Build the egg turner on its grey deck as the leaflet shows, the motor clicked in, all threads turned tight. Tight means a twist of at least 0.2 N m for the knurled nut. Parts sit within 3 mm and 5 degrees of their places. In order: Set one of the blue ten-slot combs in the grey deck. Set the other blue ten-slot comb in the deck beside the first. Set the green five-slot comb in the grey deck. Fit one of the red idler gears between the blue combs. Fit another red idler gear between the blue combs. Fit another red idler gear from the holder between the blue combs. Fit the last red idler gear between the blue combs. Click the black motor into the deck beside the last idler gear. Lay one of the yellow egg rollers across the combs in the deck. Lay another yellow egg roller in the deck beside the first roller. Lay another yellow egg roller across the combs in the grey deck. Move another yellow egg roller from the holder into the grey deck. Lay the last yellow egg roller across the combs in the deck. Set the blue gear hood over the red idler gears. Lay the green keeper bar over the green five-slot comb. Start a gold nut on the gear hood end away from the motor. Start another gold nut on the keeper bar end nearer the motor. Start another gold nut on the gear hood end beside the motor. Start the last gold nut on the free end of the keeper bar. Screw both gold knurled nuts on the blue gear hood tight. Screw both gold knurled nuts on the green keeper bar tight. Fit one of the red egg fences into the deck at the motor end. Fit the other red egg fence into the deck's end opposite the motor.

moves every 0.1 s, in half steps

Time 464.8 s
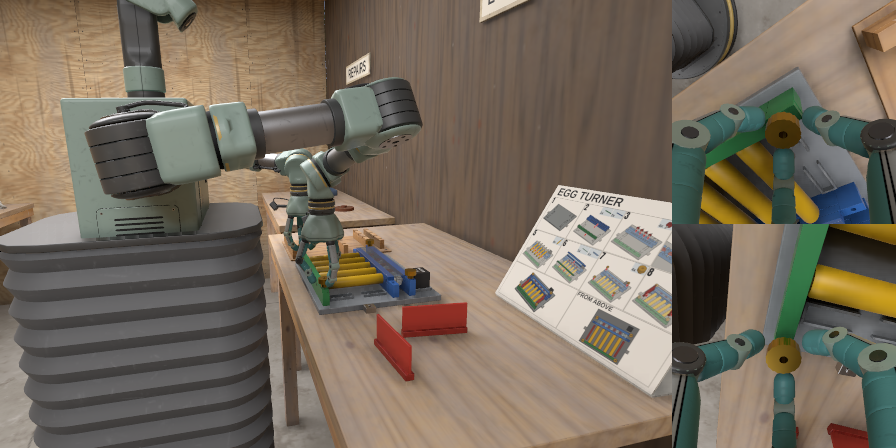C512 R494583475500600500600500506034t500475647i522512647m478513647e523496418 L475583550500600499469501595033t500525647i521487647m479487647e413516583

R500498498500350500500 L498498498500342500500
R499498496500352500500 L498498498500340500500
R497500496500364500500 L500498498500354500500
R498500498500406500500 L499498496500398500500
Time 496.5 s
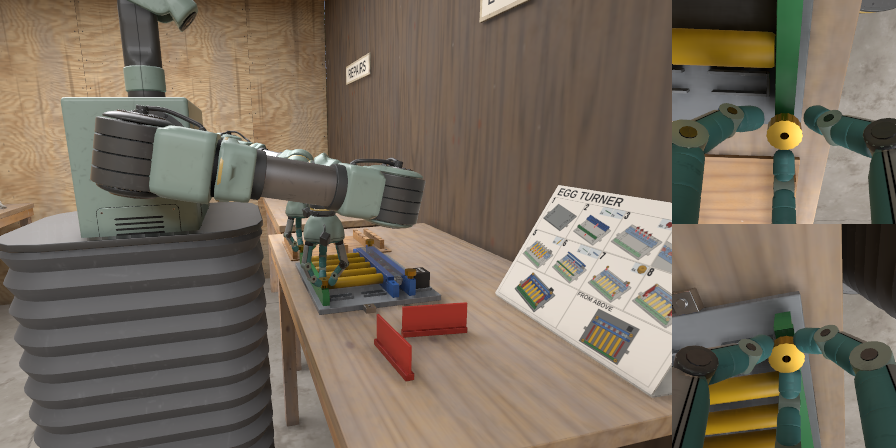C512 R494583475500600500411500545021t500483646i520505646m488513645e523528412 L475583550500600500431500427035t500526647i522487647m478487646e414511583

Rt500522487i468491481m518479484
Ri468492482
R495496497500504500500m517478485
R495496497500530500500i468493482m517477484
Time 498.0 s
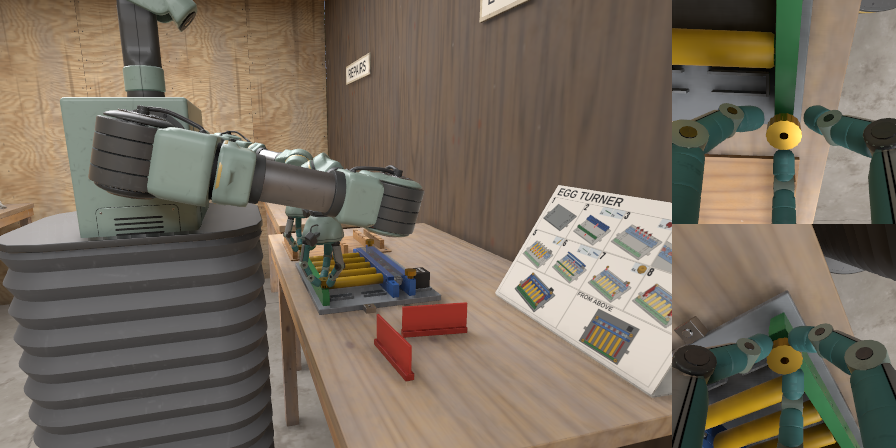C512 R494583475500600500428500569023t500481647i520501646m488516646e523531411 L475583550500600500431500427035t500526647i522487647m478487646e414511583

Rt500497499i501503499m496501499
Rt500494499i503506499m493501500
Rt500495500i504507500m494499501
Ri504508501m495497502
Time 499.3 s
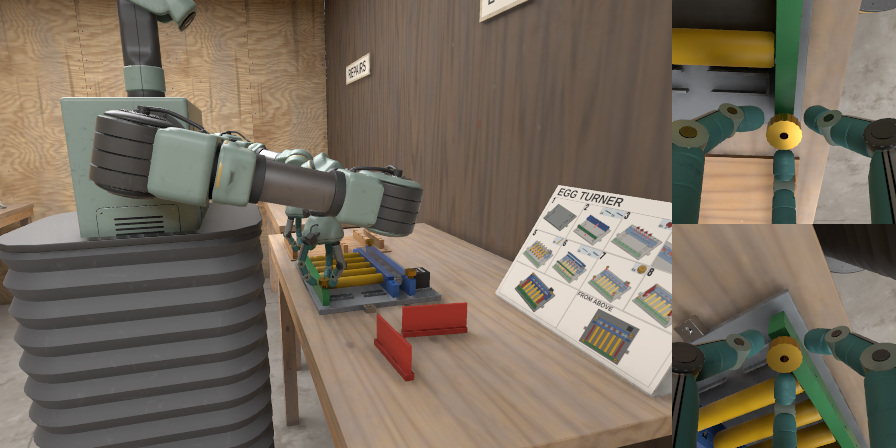C512 R494583475500600500428500569036t500474647i523513647m478514646e523531411 L475583550500600500431500427035t500526647i522487647m478487646e414511583

hold
R498498498500452498500
R498498498500402498500
R498498498500362498500
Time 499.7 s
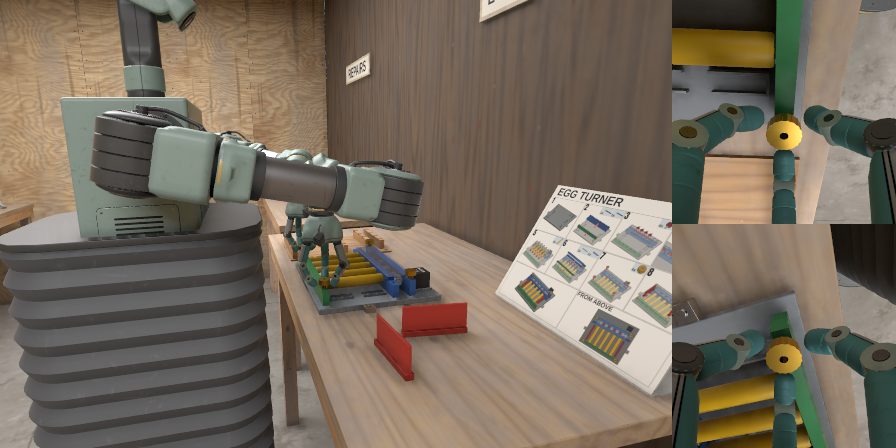C512 R494583475500600500411500545036t500474647i523513647m478513646e523528412 L475583550500600500431500427035t500526647i522487647m478487646e414511583

R498498498500350500500e509446504
R497498496500346500500
R499498496500352500500
R499498496500392500500
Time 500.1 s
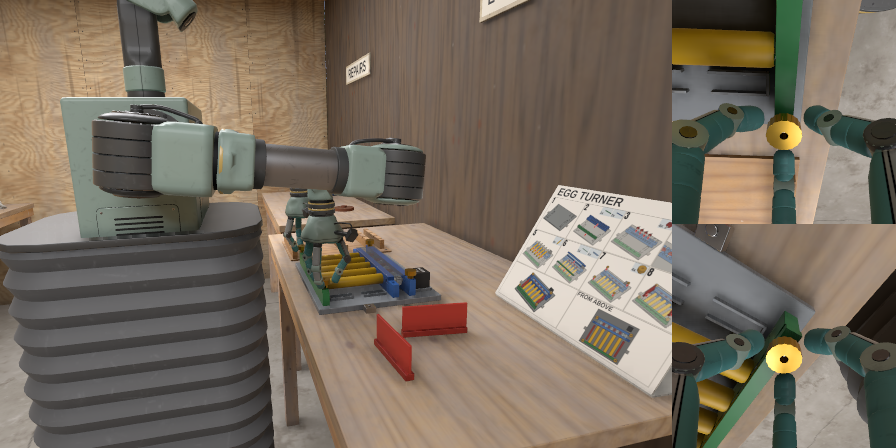C512 R494583475500600500407500464036t500474647i523513647m478513646e525519413 L475583550500600500431500427035t500526647i522487647m478487646e414511583

R500498498500440500500
hold
hold
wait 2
Rt500505500i496498500m503497500
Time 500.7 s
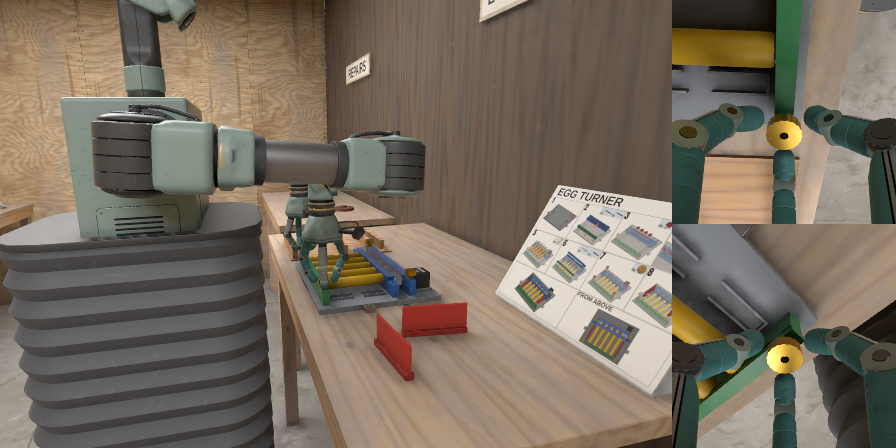C512 R494583475500600500414500448036t500474647i523513647m478513646e525516413 L475583550500600500431500427035t500526647i522487647m478487646e414511583

hold
Rt500505500i495498500m503497500
Rt500505500i495498500m504498500
Rt500505500i496498500m504498500
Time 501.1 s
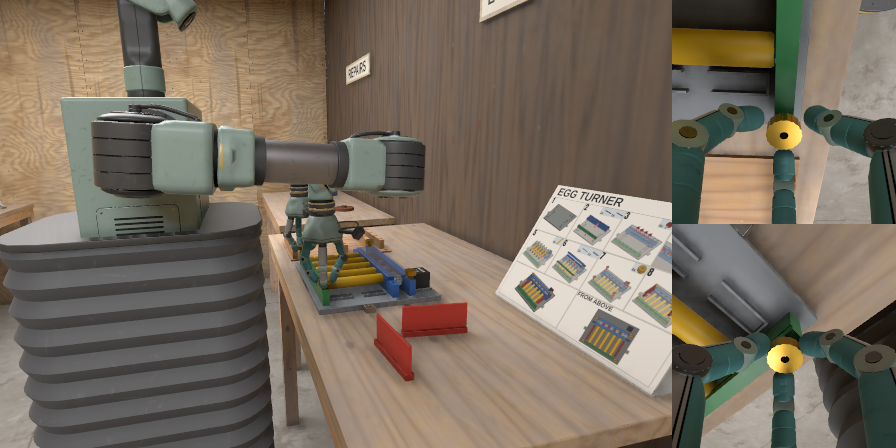C512 R494583475500600500414500449025t500480647i518511647m482510646e525516413 L475583550500600500431500427035t500526647i522487647m478487646e414511583

Rt500501500i500499500
Rt500501499i498499499m501500500
R497500496t500508496i489493494m509495495
Rt500516492i481489489m517490490
Rt500515493i482489490
Ri483490491m516492492
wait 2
R498498498
R498498498500498500500
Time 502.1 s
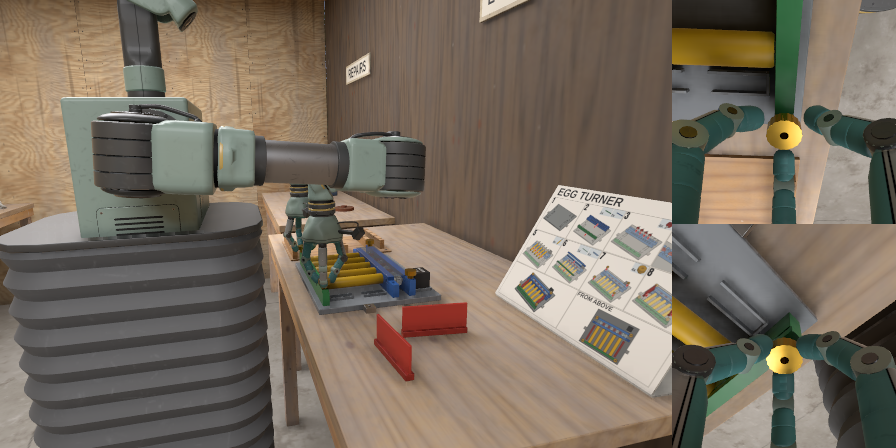C512 R494583475500600500414500449021t500482646i516510646m484509646e525517413 L475583550500600500431500427035t500526647i522487647m478487646e414511583

hold
R498498498500502500500
R498498498500508500500
R498498498500536500500t500516493i482487490m518491490
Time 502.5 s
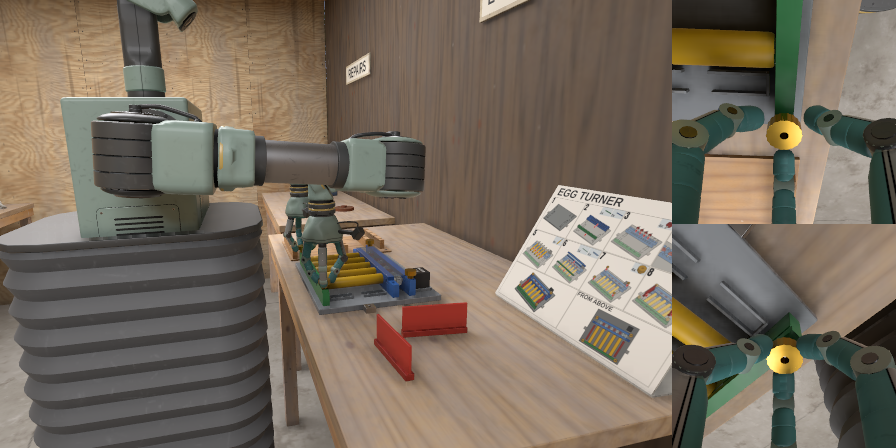C512 R494583475500600500413500451021t500482646i516510646m484509646e525517413 L475583550500600500431500427035t500526647i522487647m478487646e414511583

R498498498502580500500t500514494i484489491m516492492
R497498496502596500500m515491492
R497498496500572500500i482491491
R497498496500536500500t500514493i479494490m512487491
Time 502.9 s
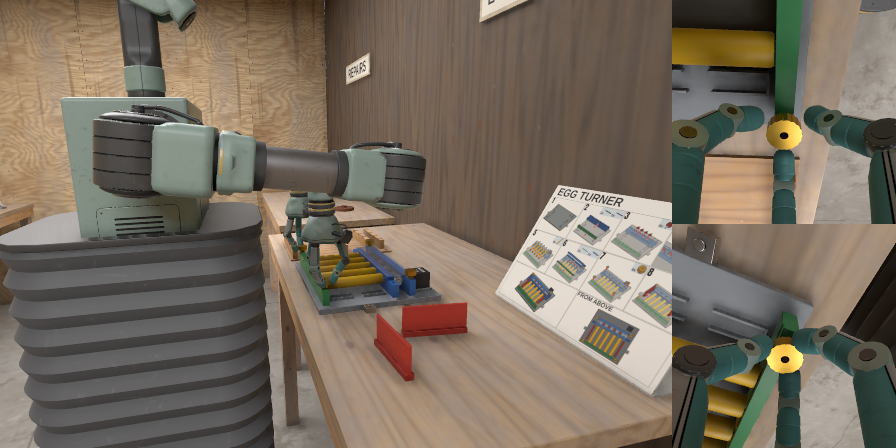C512 R494583475500600500400500491021t500482646i519505646m488513645e525521412 L475583550500600500431500427035t500526647i522487647m478487646e414511583

Rt500517492i476495489m513483490
R497498496500504500500t500518491i473495487m515481488
Rt500519490i472495485m515480487
Ri472496485m515479487
R497498496500506500500m514478487
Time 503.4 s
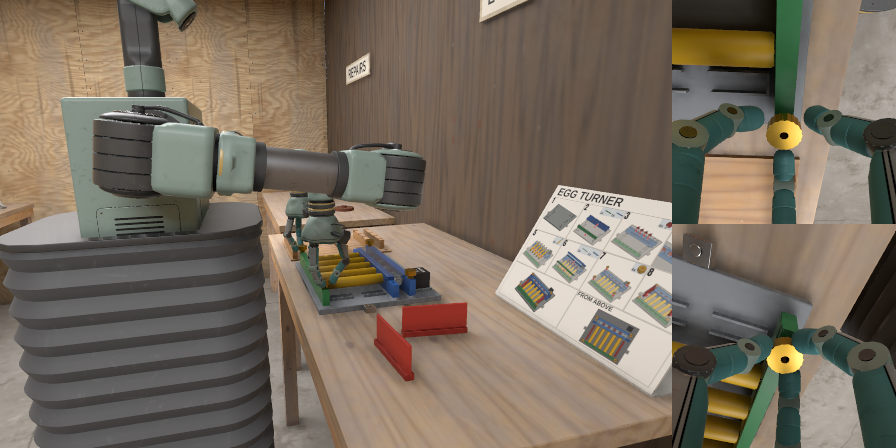C512 R494583475501600500400501494020t500482646i518505646m488513645e524521412 L475583550500600500431500427035t500526647i522487647m478487646e414511583

R497498496500528500500e498518498
R497498496500550500500i472497486m514477487
R498498498500548500500i472498486
Rt501520490i474501488m515475486
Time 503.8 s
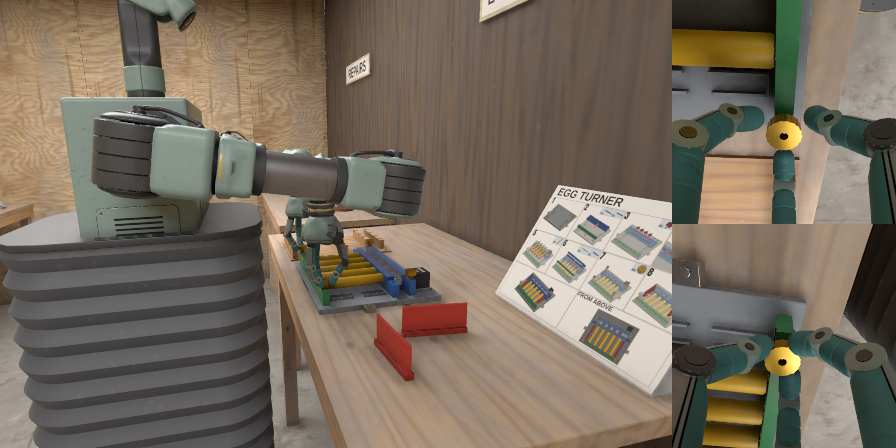C512 R494583475500600500401500515019t500482646i516503645m487514646e524524412 L475583550500600500431500427035t500526647i522487647m478487646e414512583

Rt501519490i474502488m514474485
Rt501520490i474503488m513472485
hold
Rt501519490i474504488m513471485
R498498502502516500500
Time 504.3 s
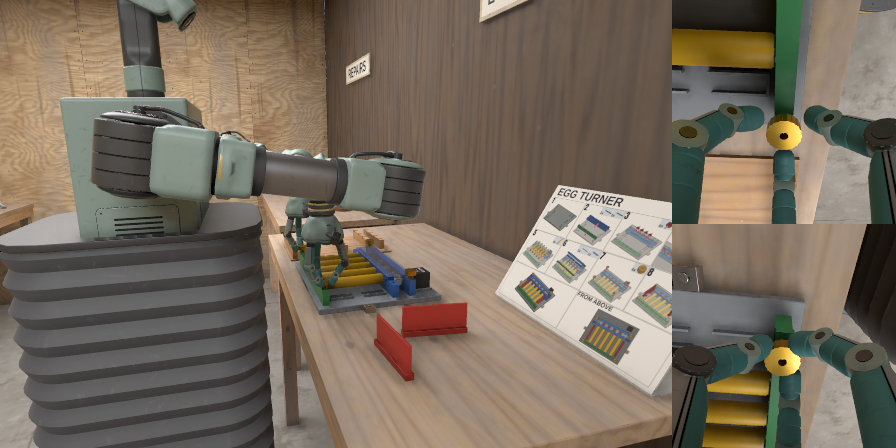C512 R494583475500600499402500518020t500482646i516503645m487514646e524525412 L475583550500600500431500427035t500526647i522487647m478487646e414512583

R498498502502542500500t501520489i474506488
R498498502502554500500
hold
R502498500500524500500t501521489i484492491
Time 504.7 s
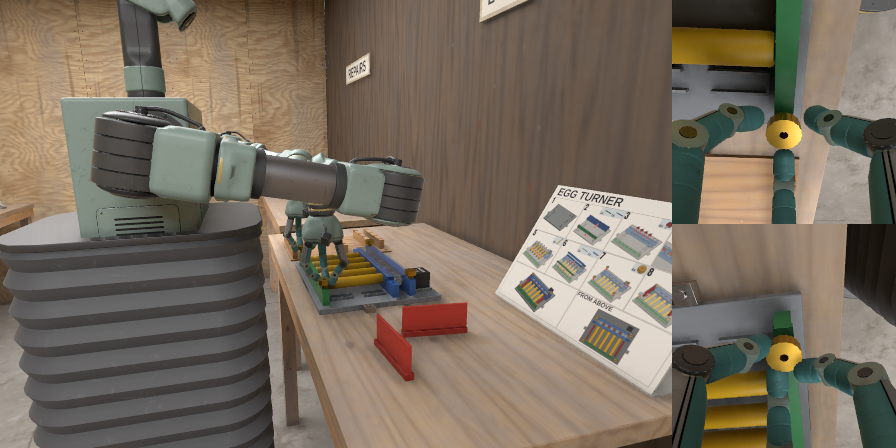C512 R494583476501600500408501540017t500483646i495516637m485496642e524527412 L475583551500600500431500427035t500526647i522487647m478487646e414512583

Rt501522488i500485499m515484487
Rt500518491i502481498m517507495
Rt500518491i502482498
Ri501484497m513506497
Rt500512494i506487500m507508500
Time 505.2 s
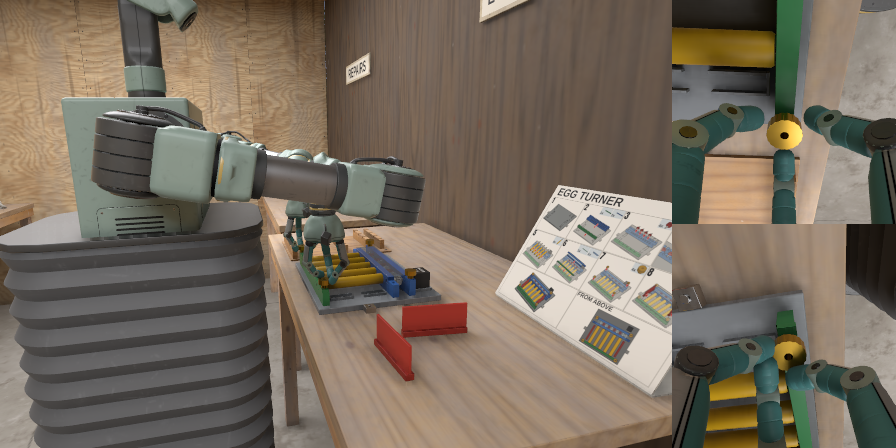C512 R495583476501600500409500542015t500484646i492515637m491490637e524527412 L475583550500600500431500427035t500526647i522487647m478487646e414512583

Rt500500498i517494506m496515506
Rt500491500i527499509m487520509
Rt500490501i531501510m484522510
Rt500490501i533501510m482524509
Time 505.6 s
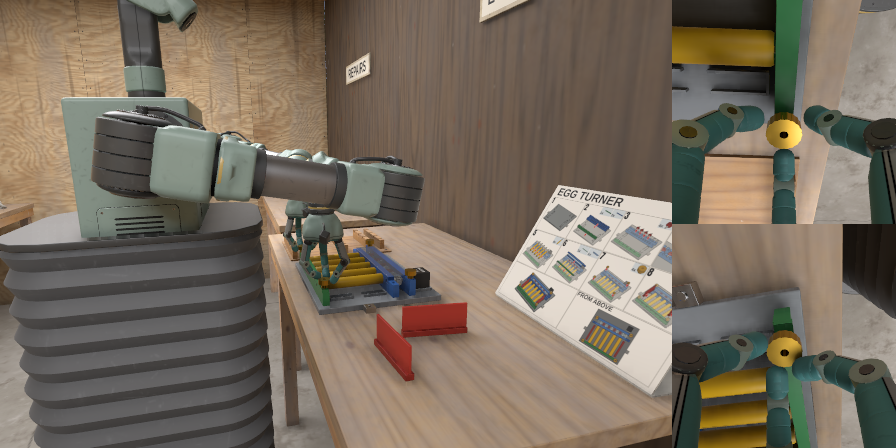C512 R494582476500600500409500542026t500476646i506516642m480507646e523527412 L475583551500600500431500427035t500526647i522487647m478487646e414512583

Rt500496501i532501509m491514503
Ri518499503m499504500
Rt500501500i501498500
Ri494498499
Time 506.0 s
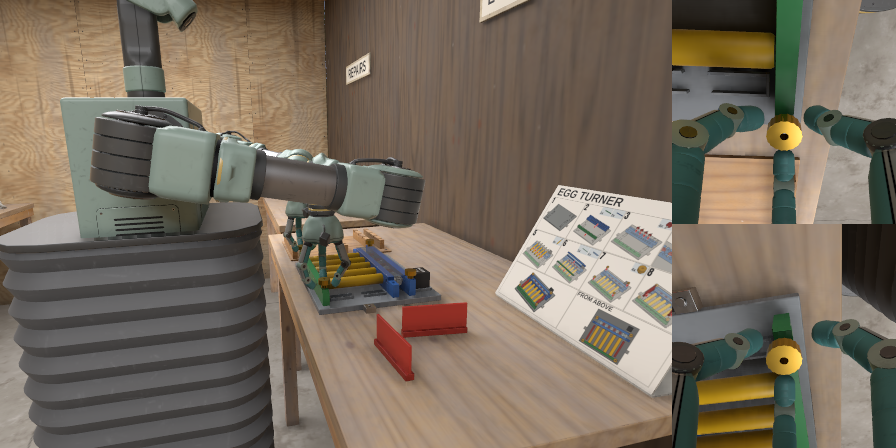C512 R494583475500600500409500542042t500473647i529514648m476514647e523527412 L475583550500600500431500427035t500526647i522487647m478487646e414512583

Ri492499499m502498500
Ri495499499
hold
hold
R498480498t500498500i501501500m498501500 L498482498
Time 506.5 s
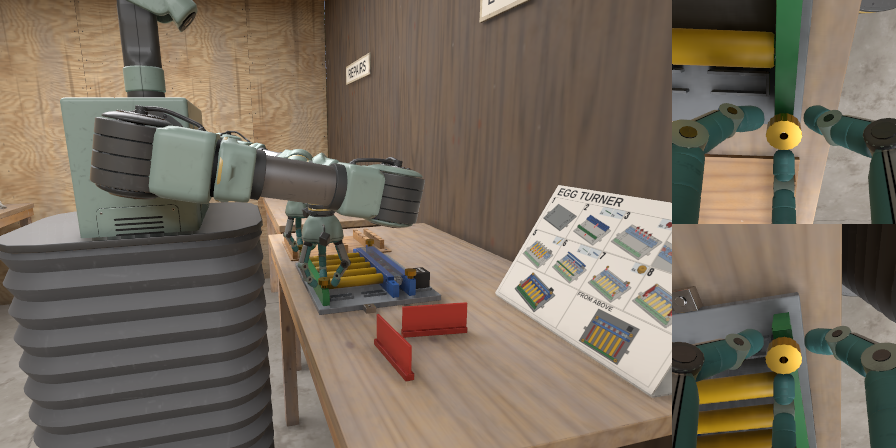C512 R494583475500600500409500542037t500474647i523513646m478513647e523527412 L475583550500600500431500427035t500526647i522487647m478487646e414512583

R501462494 L499464496
R510448476500492500500 L500438488500492500500
R524446451500484500500 L504422475500484500500
R541460422500472500500 L509412450500472500500
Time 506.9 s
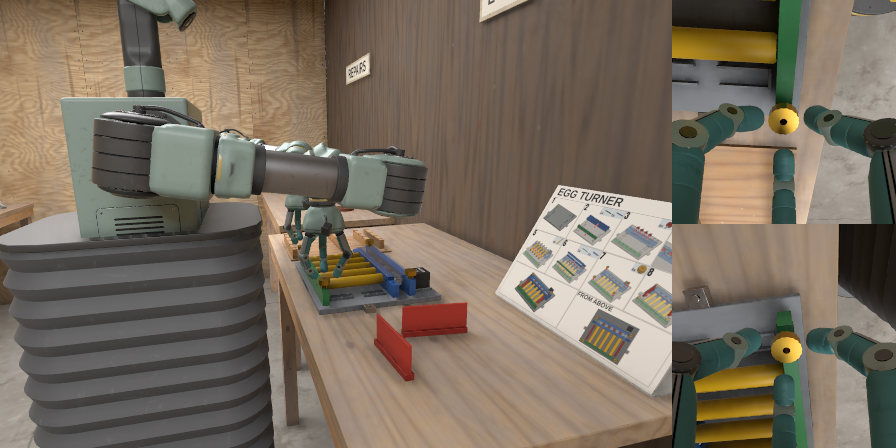C512 R495577473500600500408500539040t500472647i524514647m476514647e525522409 L475576549500600500434500425035t500526647i522487647m478487646e414510583

R555476399500464500500 L515410428502464500500
R563490385500458500500 L519412411500460500500
R565496378500456500500 L519420411500460500500
R565498376500454500500 L515448424500466500500e573474489
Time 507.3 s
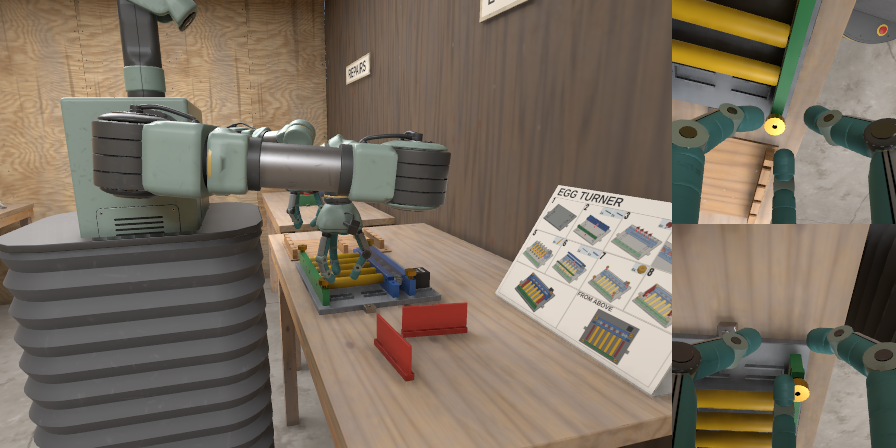C512 R503574458500600500402500521040t500472647i524514647m476514647e529517390 L478563539501600501448501415035t500526647i522487647m478487646e424506582

R565498376500454500500 L510480441500474500500e559486489
R563498377500454500500 L505500462500484500500
R565498378500454500500
R564502381500454500500
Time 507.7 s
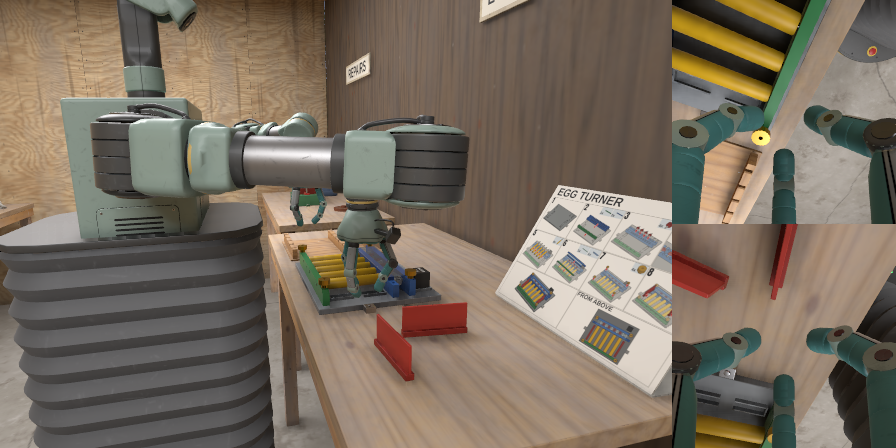C512 R515574436500600501400500493040t500472647i524514647m476514647e527512367 L479559530500600501461501408035t500526647i522487647m478487646e432504581

R561506385500456500500
R550520406500464498500
R536532428498474498500
R521530460
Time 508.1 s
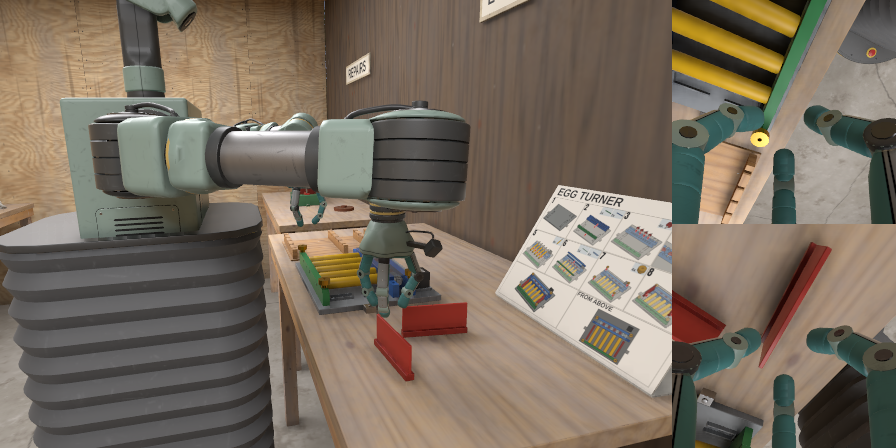C512 R524576420500600501404500472040t500472647i524514647m476514647e522510350 L480559529500600501461501408035t500526647i522487647m478487646e432504581

R509518480
R503506493500498500500
hold
hold
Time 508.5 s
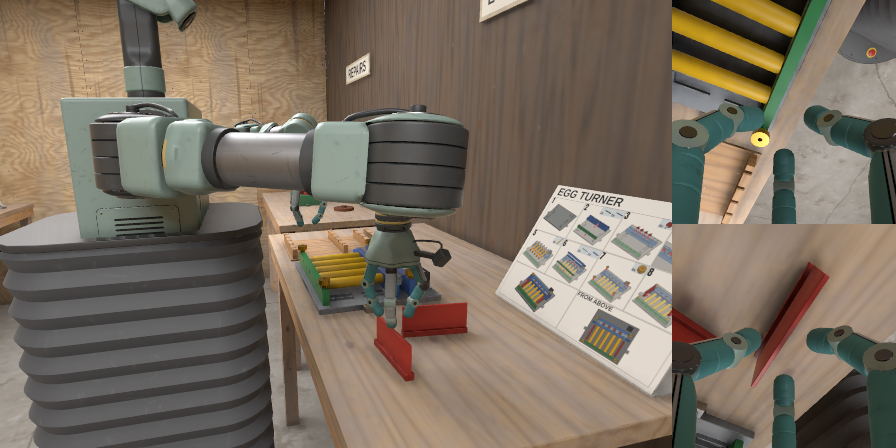C512 R526579417500600500405500469040t500472647i524514647m476514647e521511348 L480560529500600500461501408035t500526647i522487647m478487646e432504581

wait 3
R496498501 L498500500
R496498503
hold
R498498500
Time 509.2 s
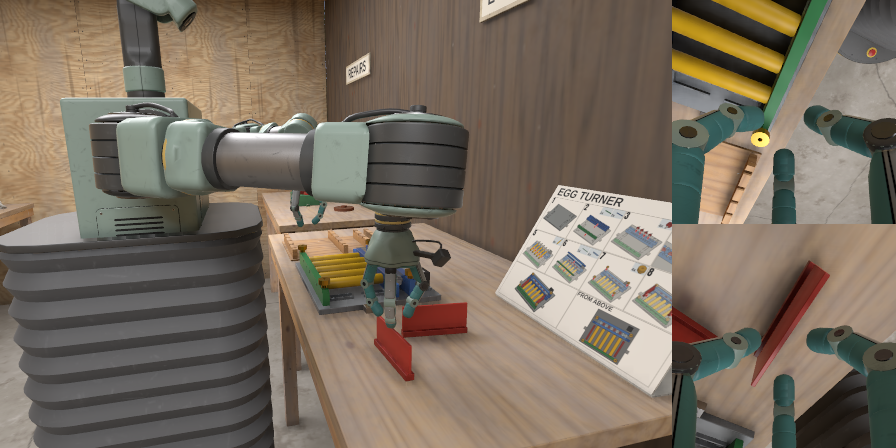C512 R526579418500600500405500469040t500472647i524514647m476514647e521511348 L480560529500600500461501408035t500526647i522487647m478487646e432505581

hold
hold
R500510498
R499522496
R499536496
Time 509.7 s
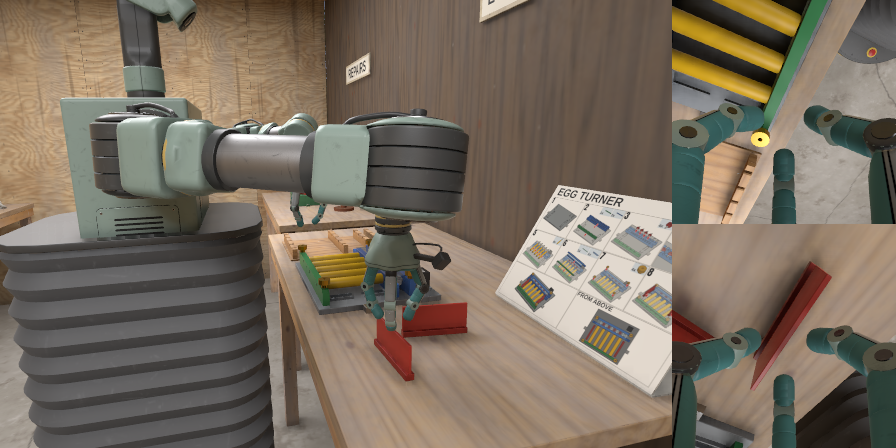C512 R526581417500600500405500469040t500472647i524514647m476514647e521512348 L480560530500600500461501408035t500526647i522487647m478487646e432505581

R498540498
R498536498
R498528498
R498516498
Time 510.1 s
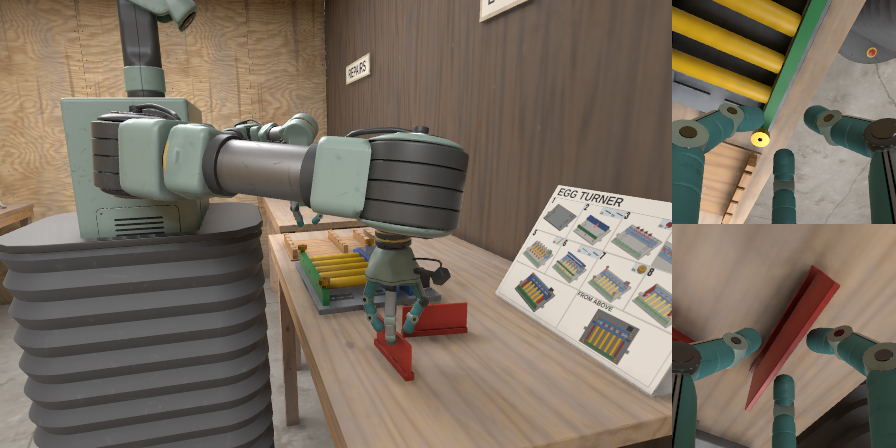C512 R526587417500600500405500469040t500472647i524514647m476514647e521516348 L480560530500600500461501408035t500526647i522487647m478487646e432505581

R498508500
hold
hold
hold
Rt500510500i491495500m509495500
